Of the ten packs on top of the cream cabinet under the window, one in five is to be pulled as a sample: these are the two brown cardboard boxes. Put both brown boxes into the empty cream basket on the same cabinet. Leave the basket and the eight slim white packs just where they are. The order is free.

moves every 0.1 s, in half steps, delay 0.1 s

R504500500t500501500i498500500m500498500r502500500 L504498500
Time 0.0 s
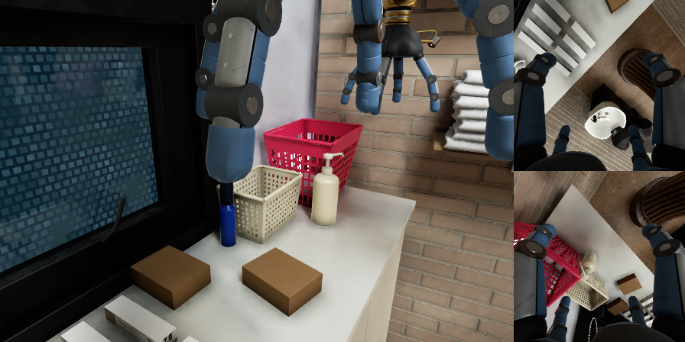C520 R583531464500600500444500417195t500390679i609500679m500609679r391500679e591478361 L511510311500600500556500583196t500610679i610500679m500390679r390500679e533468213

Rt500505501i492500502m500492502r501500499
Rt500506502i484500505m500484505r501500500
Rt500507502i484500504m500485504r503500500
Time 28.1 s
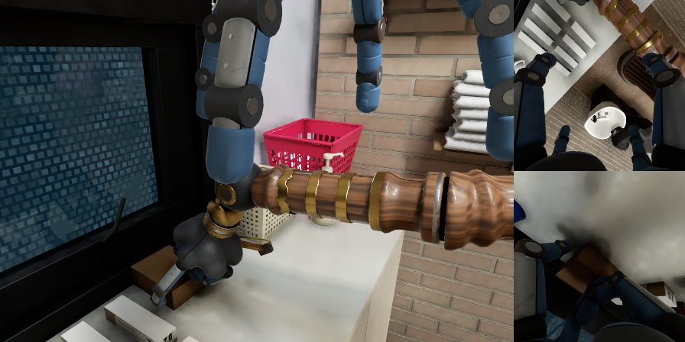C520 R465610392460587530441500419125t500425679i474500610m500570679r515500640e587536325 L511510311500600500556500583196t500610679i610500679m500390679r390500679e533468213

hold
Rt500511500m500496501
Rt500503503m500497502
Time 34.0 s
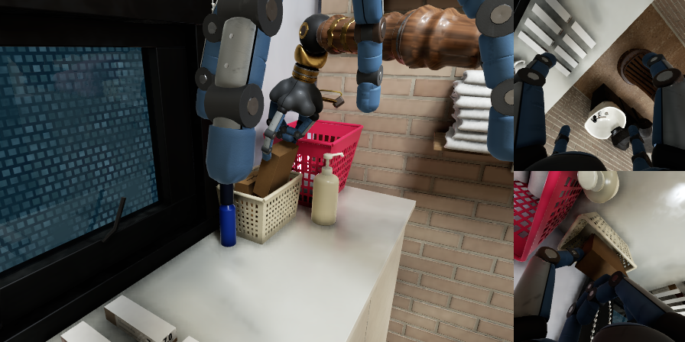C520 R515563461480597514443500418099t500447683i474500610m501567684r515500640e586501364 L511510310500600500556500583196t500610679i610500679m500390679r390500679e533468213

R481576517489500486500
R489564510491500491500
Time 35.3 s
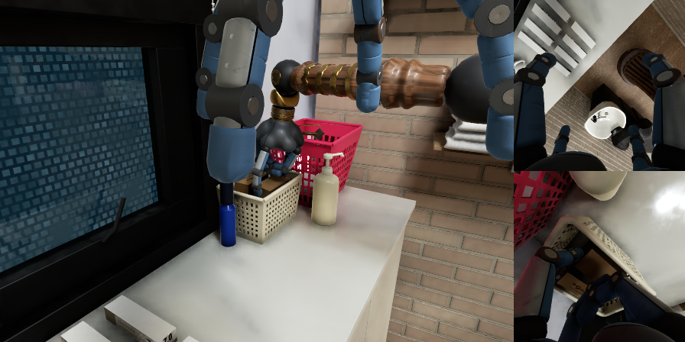C520 R510585465488599508442499418099t500447683i474500610m500566684r515500640e589513381 L511510311500600500556500583196t500610679i610500679m500390679r390500679e533468213

Rt500492500m500508500
Rt500493499m500505499
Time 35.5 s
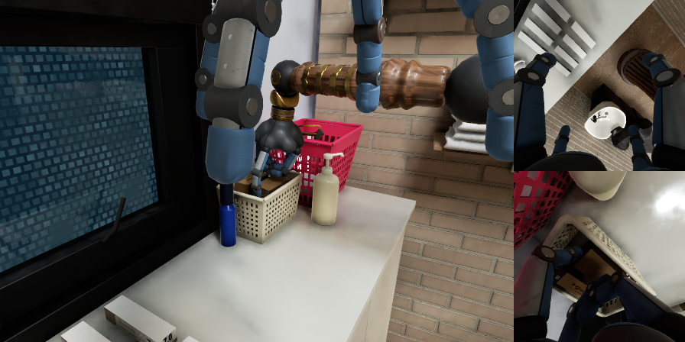C520 R510585464489599508442500418112t500440682i474500610m500572684r515500640e589513380 L511510311500600500556500583196t500610679i610500679m500390679r390500679e533468213

Rt500495498
Rt500495498m500503498
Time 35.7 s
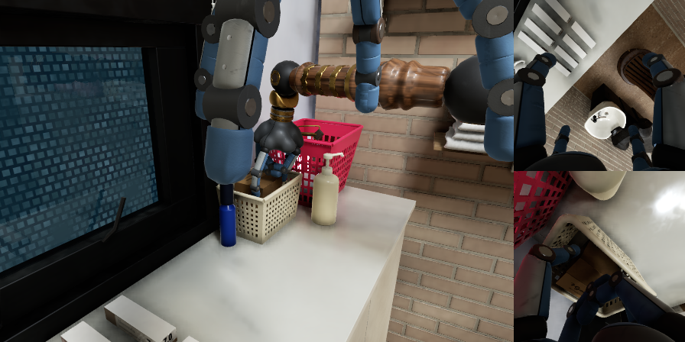C520 R510585464489599508442500418117t500437682i474500610m500574684r515500640e589513380 L511510311500600500556500583196t500610679i610500679m500390679r390500679e533468213

Rt500496498m500503498
Rt500498498
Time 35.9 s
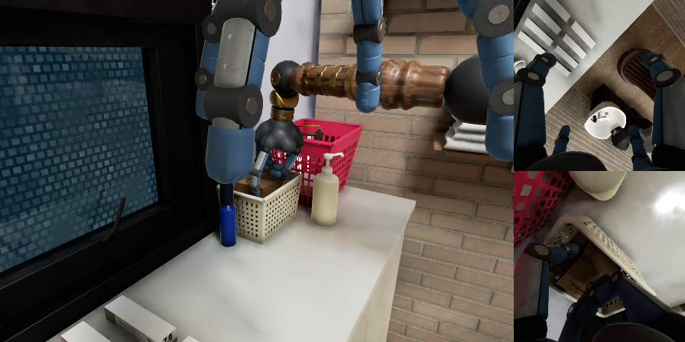C520 R510585464489599508442500418122t500434681i474500610m500576683r515500640e589513380 L511510311500600500556500583196t500610679i610500679m500390679r390500679e533468213

Rm500503498
Rm500503499
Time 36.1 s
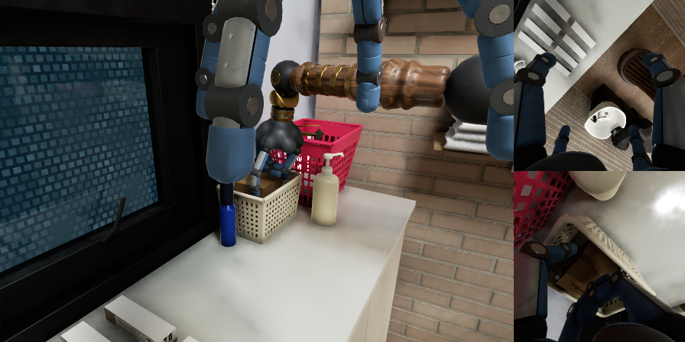C520 R510585464489599508442500418125t500432679i474500610m500577682r515500640e589513380 L511510311500600500556500583196t500610679i610500679m500390679r390500679e533468213

Rm500503498
hold
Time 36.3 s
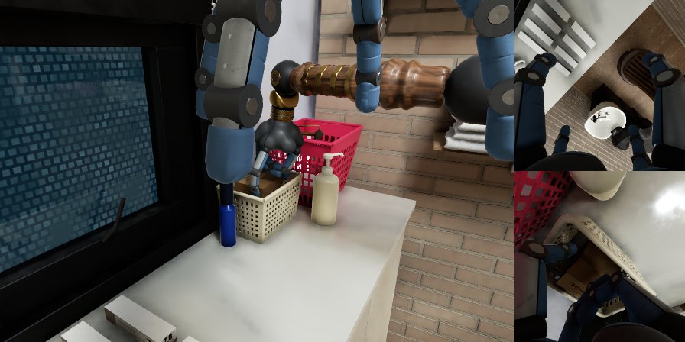C520 R510585464489599508442500418127t500432679i474500610m500579681r515500640e589513380 L511510311500600500556500583196t500610679i610500679m500390679r390500679e533468213

Rm500500499
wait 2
R505498498
hold
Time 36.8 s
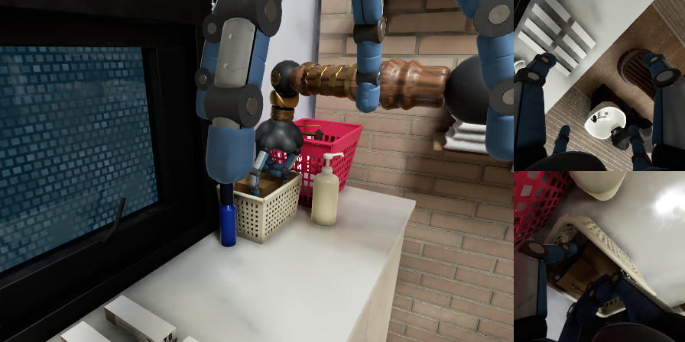C520 R510585464489599508442500418128t500432679i474500610m500580679r515500640e589513380 L511510311500600500556500583196t500610679i610500679m500390679r390500679e533468213

hold
hold
